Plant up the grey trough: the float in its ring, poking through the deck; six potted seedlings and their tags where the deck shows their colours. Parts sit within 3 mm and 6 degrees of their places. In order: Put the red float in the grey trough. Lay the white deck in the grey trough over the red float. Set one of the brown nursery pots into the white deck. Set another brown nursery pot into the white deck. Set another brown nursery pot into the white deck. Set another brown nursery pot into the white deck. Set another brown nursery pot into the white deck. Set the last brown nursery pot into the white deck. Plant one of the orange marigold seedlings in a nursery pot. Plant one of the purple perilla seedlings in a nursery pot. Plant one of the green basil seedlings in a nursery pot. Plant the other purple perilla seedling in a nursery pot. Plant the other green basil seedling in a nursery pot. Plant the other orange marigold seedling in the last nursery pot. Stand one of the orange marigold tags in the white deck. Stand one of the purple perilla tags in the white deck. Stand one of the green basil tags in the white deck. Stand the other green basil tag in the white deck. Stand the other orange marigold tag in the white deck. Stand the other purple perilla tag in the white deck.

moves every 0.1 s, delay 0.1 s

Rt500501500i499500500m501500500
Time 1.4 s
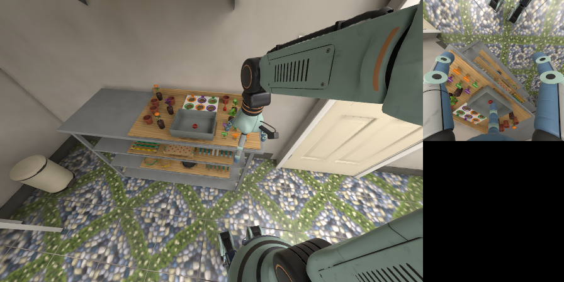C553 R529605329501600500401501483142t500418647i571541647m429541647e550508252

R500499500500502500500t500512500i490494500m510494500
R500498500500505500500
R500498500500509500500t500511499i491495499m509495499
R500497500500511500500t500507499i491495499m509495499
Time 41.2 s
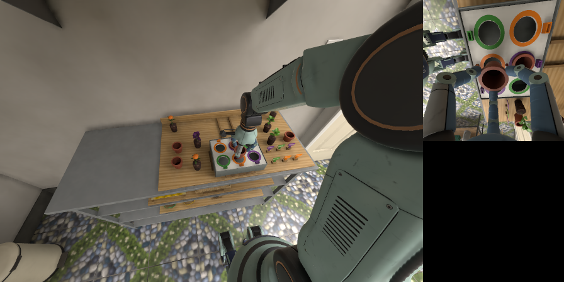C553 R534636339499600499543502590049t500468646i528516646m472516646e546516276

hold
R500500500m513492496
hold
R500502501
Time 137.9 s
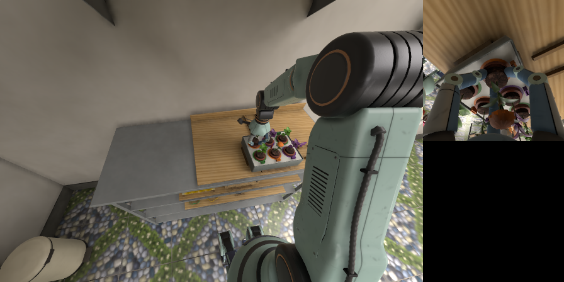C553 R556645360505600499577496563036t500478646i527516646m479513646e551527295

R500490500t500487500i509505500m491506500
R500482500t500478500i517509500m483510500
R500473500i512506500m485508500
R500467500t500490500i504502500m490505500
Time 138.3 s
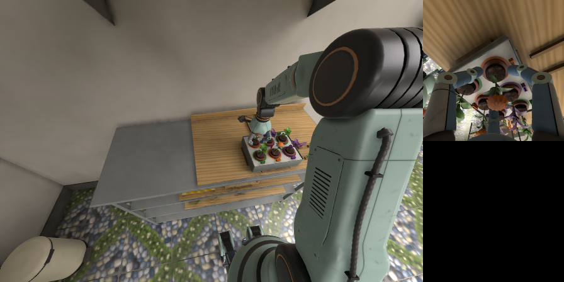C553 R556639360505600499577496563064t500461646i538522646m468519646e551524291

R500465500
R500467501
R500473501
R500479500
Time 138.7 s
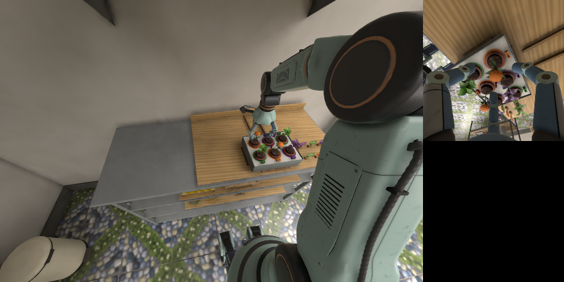C553 R556625360505600500577496563073t500456646i539523646m462522646e551520285

R500490500
hold
R500500500
hold
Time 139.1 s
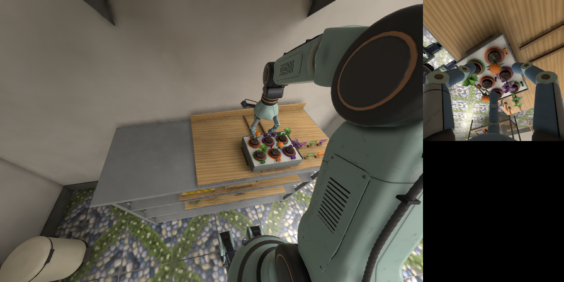C553 R556621360506600499578496563073t500456646i539522646m462523646e551519284

R500498500t500505500i495497500m505497500
R503492500t500512500i490494500m510494500
R507486499i490494500m510494500
R519486497500500501500t500511500i490494500m510494500
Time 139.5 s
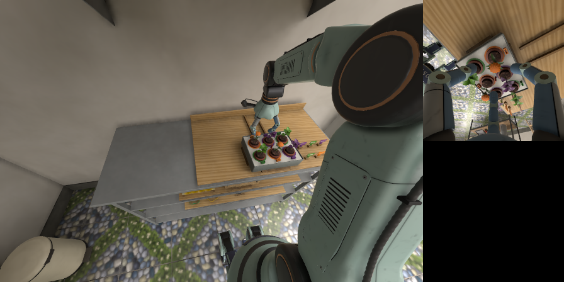C553 R557618360506600499578496563059t500463646i533519646m467519646e551518282

R531492496t500511500i490494500m510494500
R542500495t500511500i490494500m510494500
R548506494501500500500t500505500i495497500m504497500
R552508492501500501500t500503499i495497498m505497498
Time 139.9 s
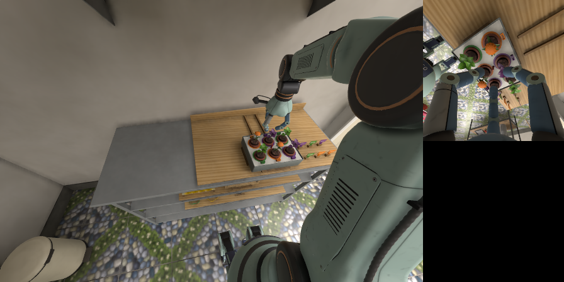C553 R572616358504600499578497563033t500476646i522512647m479512647e556518281

R552509492t500504500i496498500m504498500
R554510493500500500500t500502500i496498499m504498499
R553510493500500500500t500505498i493496497m507496497
R552509492500500500500t500501500i499500500m501499500
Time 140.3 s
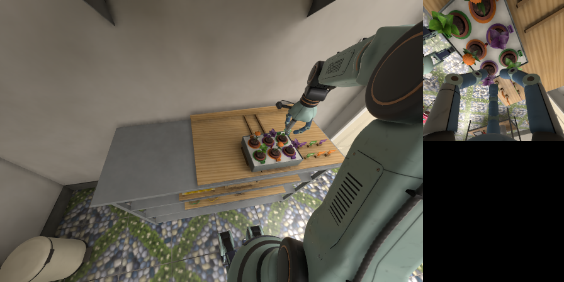C553 R595620355502600500578498563024t500480646i518510646m483510646e564520284

R553509493500500500500t500504499i495497499m504497499
R553510493500500500500t500498501i502501501m498501501
R552512493500500500500t500503499i495497498m505497498
R550516493501500500500t500499501i501500501m500500501
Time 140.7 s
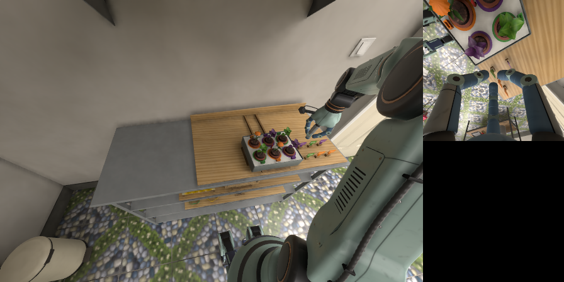C553 R618624352501600500578500563019t500482645i515508645m485508645e575525288

R547521493501500500500t500504499i496498499m504498499
R540525494t500498501i504502502m496503502
R532529495500500500500t500498501
R522530497
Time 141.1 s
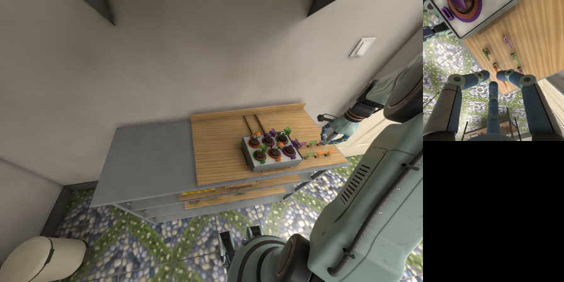C553 R637634349500600500578500563017t500483645i514508645m486508645e587533293

R513528498m498501501
R506524499
R503519499
R501510500
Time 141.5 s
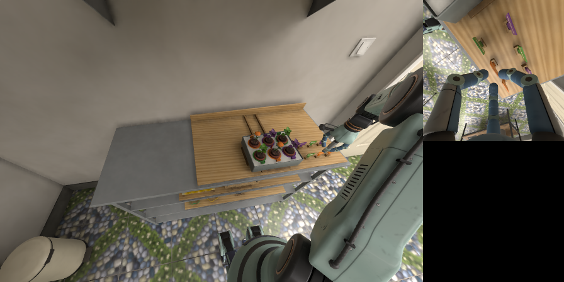C553 R642646348499600500577500563022t500481646i517509646m483510646e591538296

hold
R500500500
hold
R500501500t500504500i496498500m504497500
R500508499
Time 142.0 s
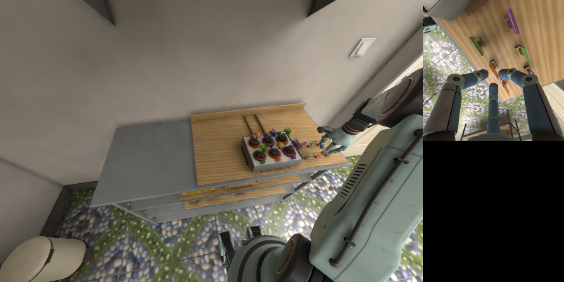C553 R642647348500600500577500563022t500481646i517509646m483510647e591538296

R500514499t500505500m504497500
R500514499t500504500i496498500m505498500
R500509500t500504500i496498500m504498500
R500504500t500504500m505498500
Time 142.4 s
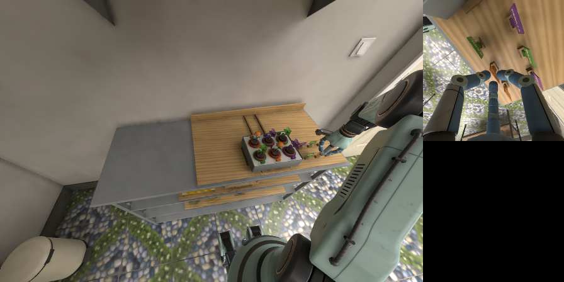C553 R642652348500600500577500563011t500487646i512507646m488507647e593541297

Rt500504500i496498500m505497500
Rt500504500i496498500m505497500
Rt500505500i501500500m505497500
Rt500505500i501500500m501500499
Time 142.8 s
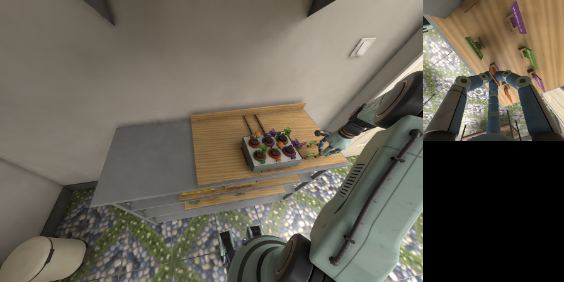C553 R642653348500600500577500563003t500491647i509506647m493504648e593541297

Rt500502499i496498498m504498498
Rt500505496i490494495m509495494
Rt500508494i485491492m514491491
Rt500510494i485491491m515491490
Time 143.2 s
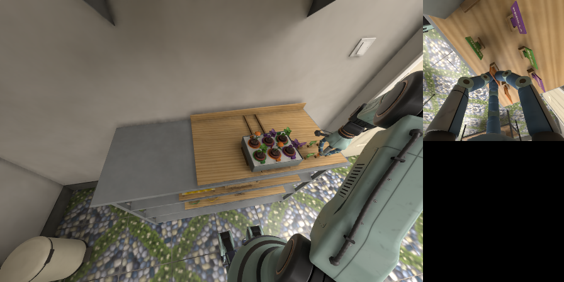C553 R642653348500600500577500563001t500492646i509505647m494504647e593541297

hold
R499498500
R499494500
R500490500
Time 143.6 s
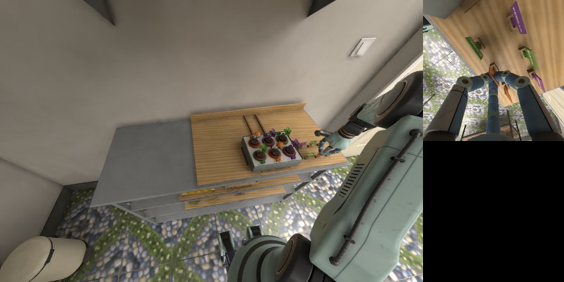C553 R642652348500600500577500563000t500493646i508504646m494503647e592540297

R500488500
R500488500
R500490500
R501494500
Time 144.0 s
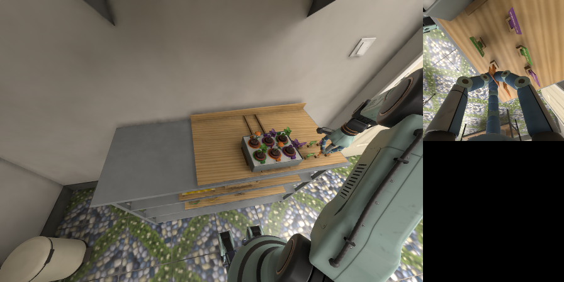C553 R642647348500600500577500563000t500493646i508504646m494503647e591538296

hold
hold
hold
R498490501
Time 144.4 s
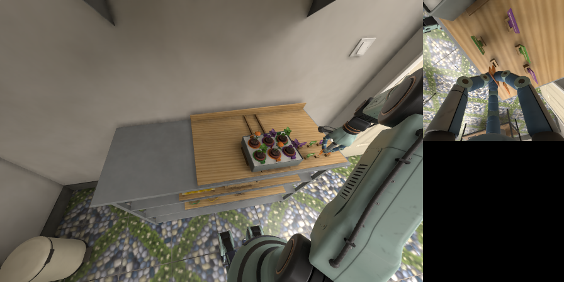C553 R642646348500600500577500563000t500493646i508504646m494503647e591538295

R496480501
R490471502
R482467505
R471468508
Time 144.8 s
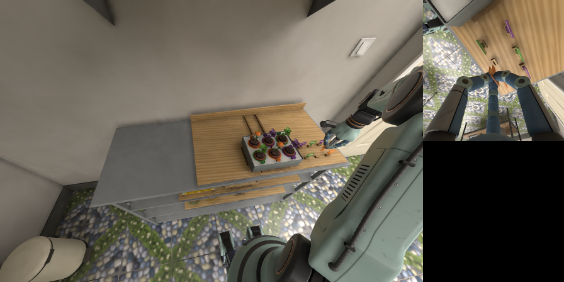C553 R638635349500600501577500563000t500493646i508504646m494503647e586532292

R461470511
R455474512
R452479513
R451482513
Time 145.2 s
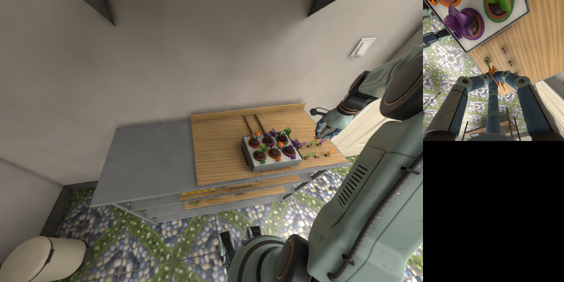C553 R619623354501600501578499563000t500493646i508504646m494503647e574525289

R450483513
R450483513
R451484514
R450486514
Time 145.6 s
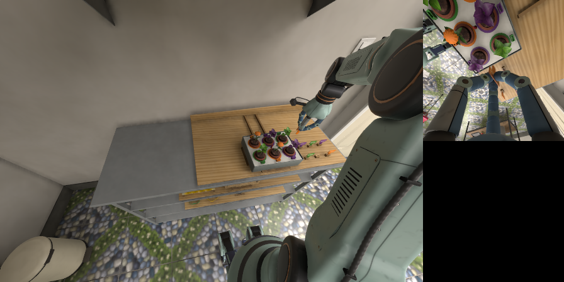C553 R597616360501600501578499563000t500493646i508504646m494503647e564521286

R449488514
R448493514
R449498513
R451508513
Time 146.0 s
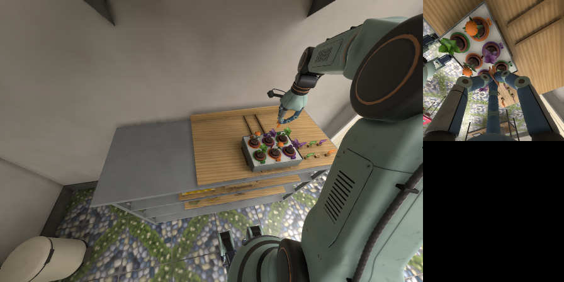C553 R575613366501600500578499563000t500493646i508504646m494503647e557521286

R454517512500500502500
R464527509
R475532507500500501500
R486532504
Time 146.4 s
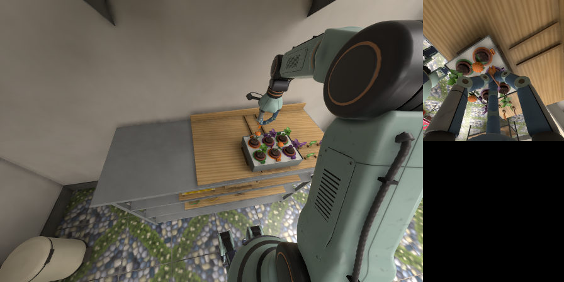C553 R558623370500600500578500563000t500493646i508504646m494503647e553524292

R493529502
R497523500
R499517500
R500509500
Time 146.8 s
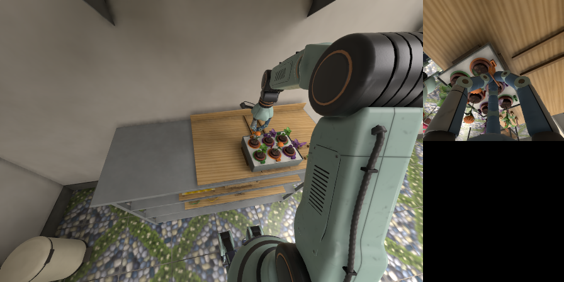C553 R556634371499600500578500563000t500493646i508504646m494503647e552527296

R500503500
hold
hold
R500502499
R500504499501501499500
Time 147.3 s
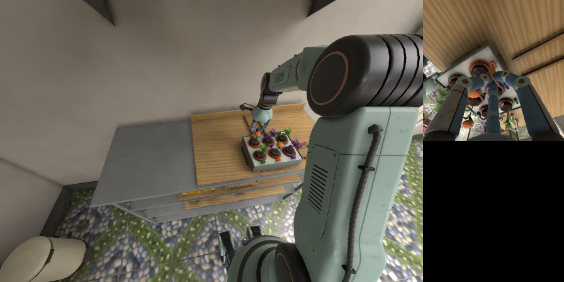C553 R556634371499600500578500563000t500493646i508504646m494503647e552528296

R500505499
R500506499
R500507500
R500507500
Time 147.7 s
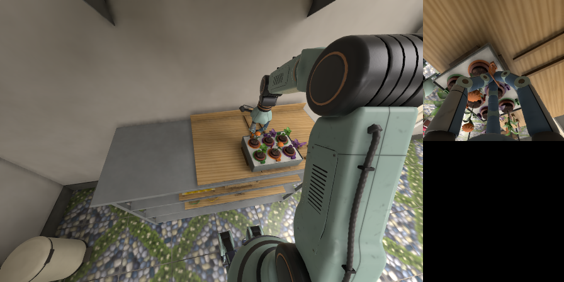C553 R556637370500600501578499562000t500493646i508504646m494503647e552528297

R500506500
R500505500
hold
hold
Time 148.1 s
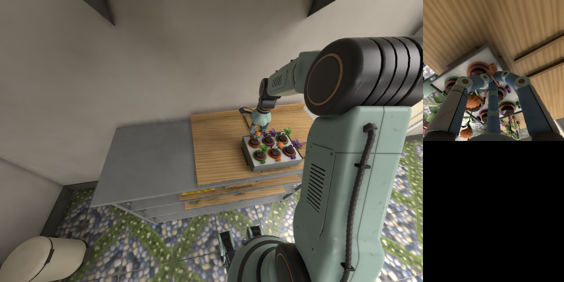C553 R556639370500600501578499562000t500493646i508504646m494503646e552529298

R500500500t500509495
Rt500504497i491496494m508496494
R500499500t500495499i501501498m497502498
R500497499t500489500i508505500m490507500
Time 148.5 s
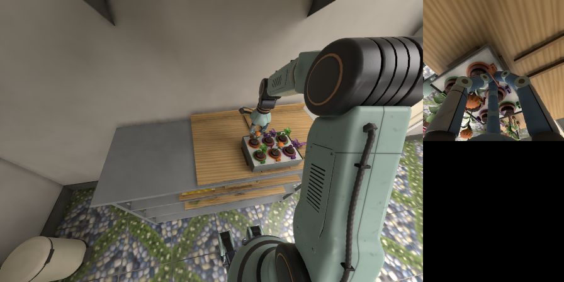C553 R556639370500600501578499562001t500491645i509504646m494503646e552529298

R500490500t500489501i509506501m489508501
R500481500t500491502m490507502
R502472500t500497501i503502501m495503501
R505466499m499500500
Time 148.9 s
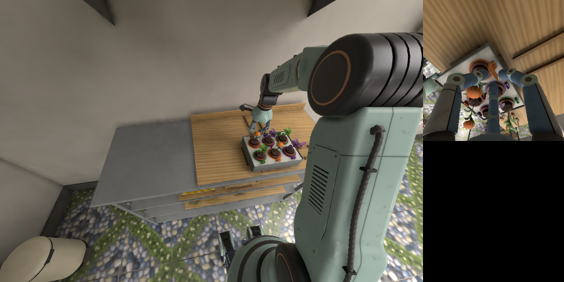C553 R556631370500600501578499562024t500480647i517510647m483510647e552526294

R514461498
R524460498
R536470497
R546482495
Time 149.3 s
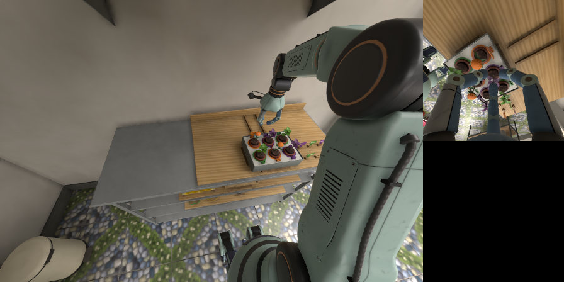C553 R567616369500600501578499562023t500480647i517510647m483510647e555522288

R552493495499499500500
R553503494
R552510495500500500500
R551514495
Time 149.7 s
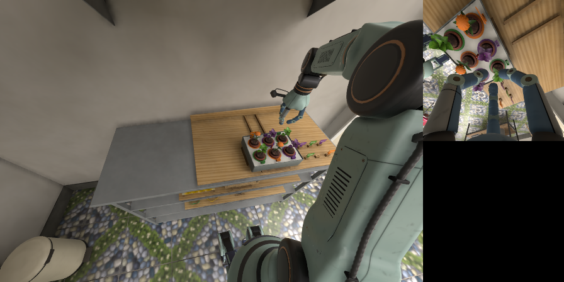C553 R589615366499600501578500563023t500480647i517510647m483510647e563523289

R550517494
R549521494
R546526495
R543530495
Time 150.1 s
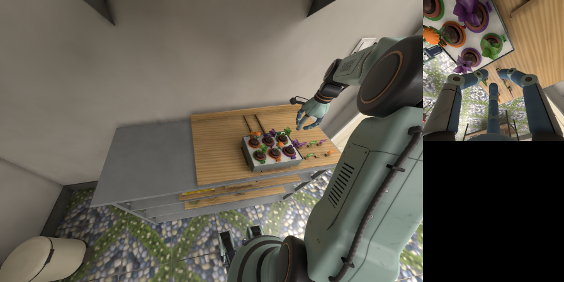C553 R611625364499600500578501563023t500480647i517510647m483510647e573529294

R535533496
R526535497500500499500
R517533498
R510530498
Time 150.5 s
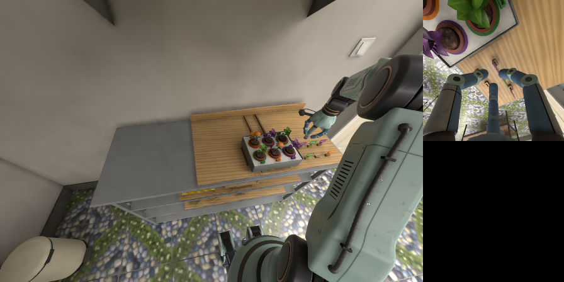C553 R623639363499600500578501563023t500480647i517510647m483510647e581536299

R505524499
R502519499
R501510500
hold
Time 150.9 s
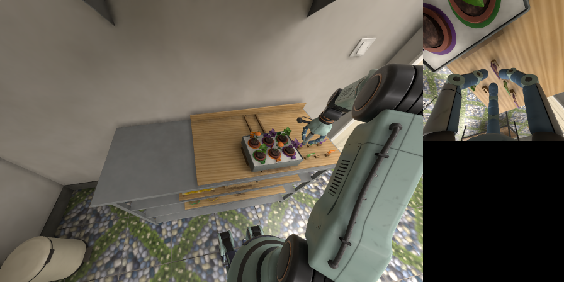C553 R624648362499600500578500563023t500480647i517510647m483510647e583540302

hold
hold
R500507500499499500500t500506500i495497500m504498500
R501514500
R501514500t500506500i495497500m504498500
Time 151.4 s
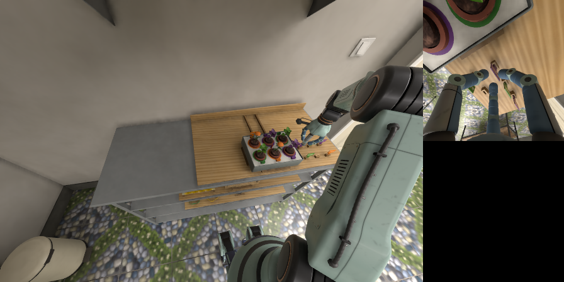C553 R625650363499600499577501564016t500484647i514508647m485508647e584541303

R500509500t500506500i495497500m504497500
R500504500t500506500i495497500m504497500
Rt500506500i495497500m505497500
R500500500t500506500i495497500m505498500
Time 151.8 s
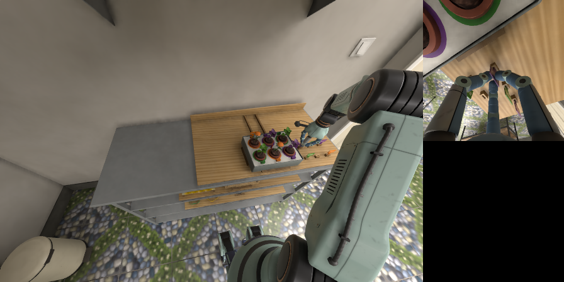C553 R625653363499600499577501564005t500491647i509505647m490506647e584542304

Rt500500499i499500499m505498500
R500500500500500499500m505497500
Rt500505497i493496496m504498497
Rt500510496i488492494m508496495
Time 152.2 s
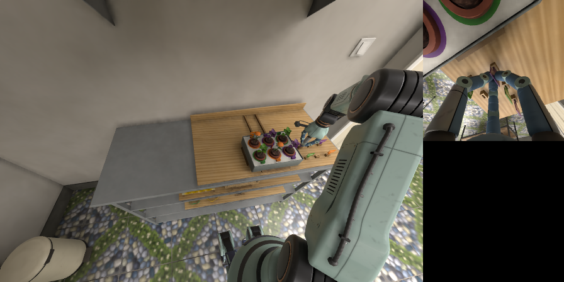C553 R625653363500600499577500564002t500491647i509506647m493503648e584542304

Rt500514494i483490490m512494491
Ri483489490m514493491
hold
R500497500i485489490
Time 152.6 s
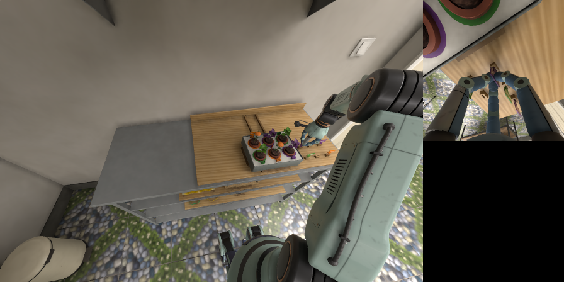C553 R625653363500600500577500564000t500494646i508505647m493504646e584542304

R500494500
R500490500
R500488500
R500488500
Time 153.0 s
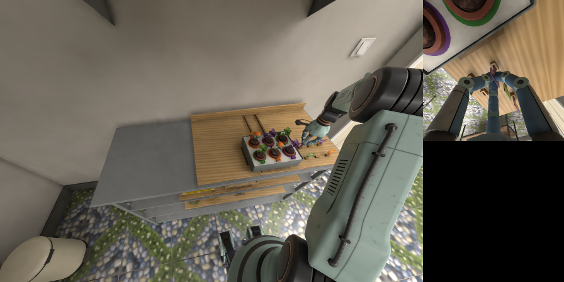C553 R625649363500600500577500564000t500494646i508505647m493504646e583540302

R500490500
R500494500
hold
hold
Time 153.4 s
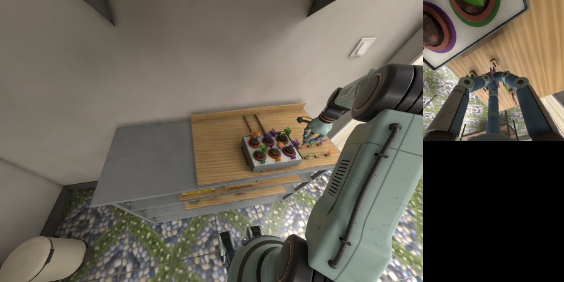C553 R625646363500600500577500564000t500494646i508505647m493504646e583539302

R500491500
R499481500
R497472500i485490490
R495466501500499501500
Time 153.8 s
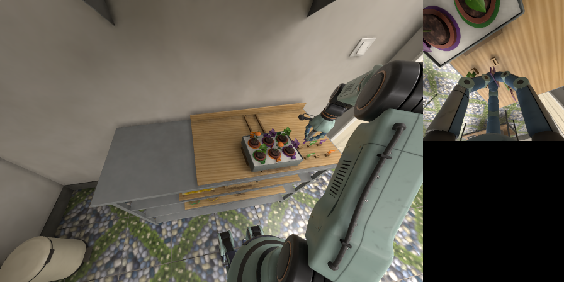C553 R624639363500600500577500564000t500494646i508505647m493504646e581536299

R490459503
R484456504
R474459506501499500500
R465466508
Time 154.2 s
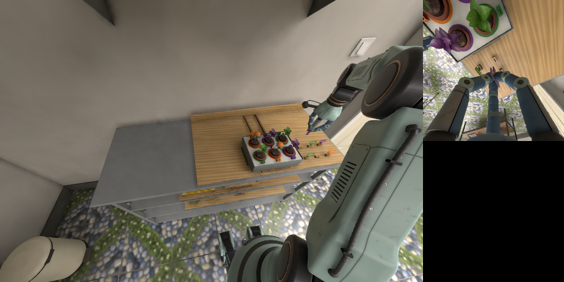C553 R617621364500600501576500565000t500494646i508505647m493504646e575529294

R459475509500499501500
R454485510500498501500
R451494511501498501500
R451502510
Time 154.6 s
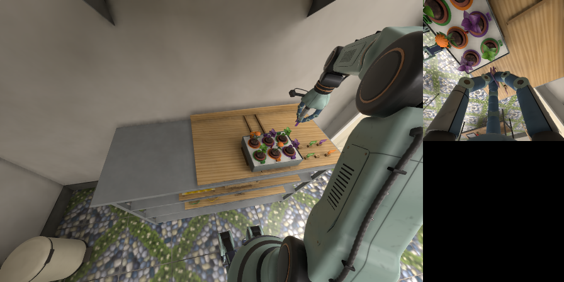C553 R597613369500600502575499567000t500494646i508505647m493504646e566525291

R454511510500499501500
R458519509501498501500
R467526507
R478530504
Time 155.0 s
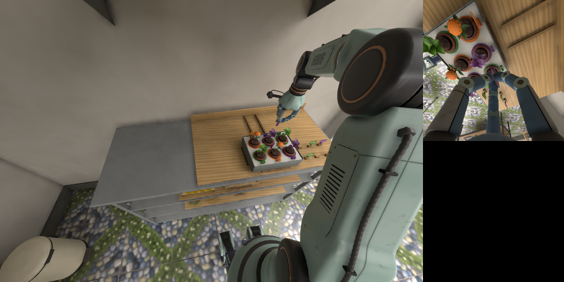C553 R579621372499600502573499568000t500494646i508505647m493504646e560526293

R487529502
R493527501500499500500
R497521501
R498516500t501512494i485491491
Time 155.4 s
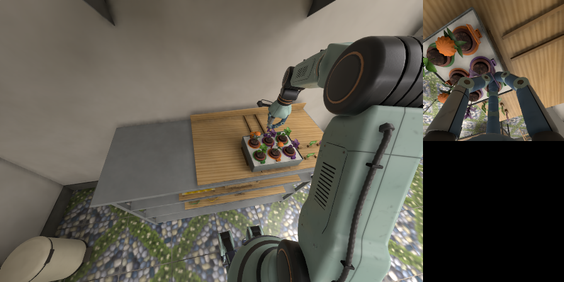C553 R575632373499600502573499569000t500494646i508505647m493504646e560529297

R499508500
hold
hold
R500502500501500500500
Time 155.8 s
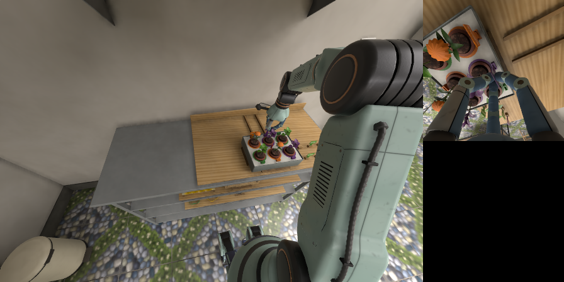C553 R575634373499600503573499569000t500495647i507506648m493504646e560529298

R500504500502500500500
R500505500
R500506500
R500507500
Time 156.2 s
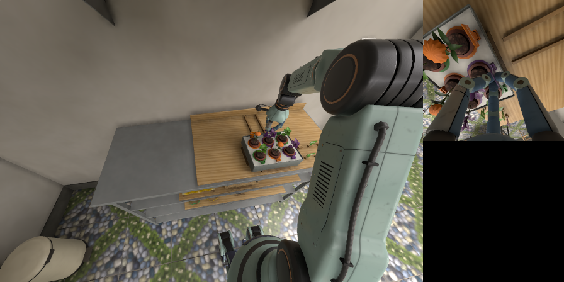C553 R575637373499600504573498569000t500495647i507506648m493504646e560530298

R500507500
R500506500
R500505500
hold
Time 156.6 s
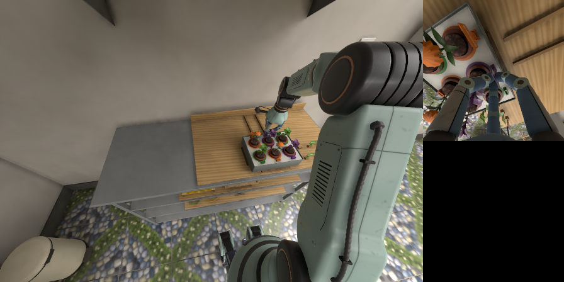C553 R575639373499600504573498569000t500495647i507506648m493504646e560531299

hold
Rt501509495i489493493m510494493
R501500500t500503498i496497498m503498498
R501499499t500499500i501500500m499501500
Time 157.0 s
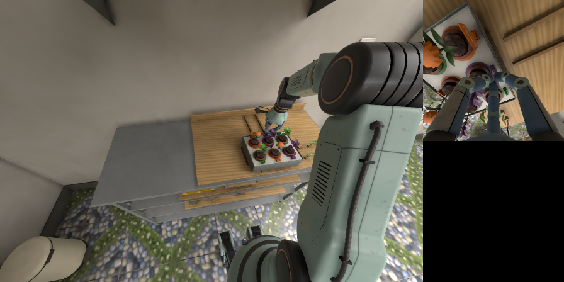C553 R575639373499600504573498569000t500494647i508506648m493504647e560530299

R500497499t500497500i503501500m497502500
R500490500t500495500i504502500m496503500
R500481500t500486500i510505499m492505500
R501471500i508504499
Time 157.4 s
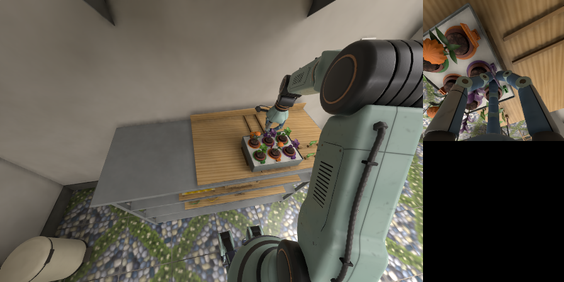C553 R575635373499600504573498569011t500488647i512509648m489507647e560529297

R505462500t500492500i505502499
R514458498499501500500
R525458497t500501500i500499500
R538473496499501500500
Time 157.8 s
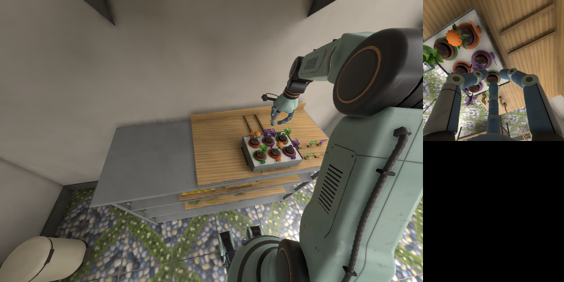C553 R581617372499600504573498568024t500480647i517511647m484510647e561525292

R549491495499502500500
R554509494
R553519494499501500500
R550525494499502499500
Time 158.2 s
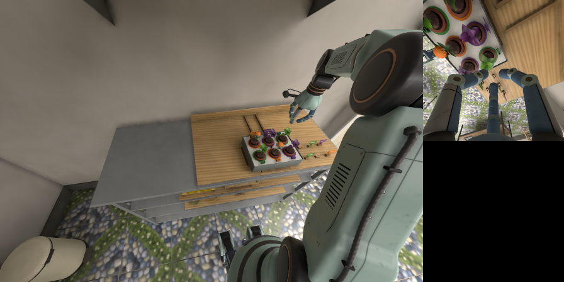C553 R603618370498600503575500566023t500481647i517510647m484510647e570528294

R549528494499502499500
R547529494499501499500
R547529493499501499500
R544527494499502499500
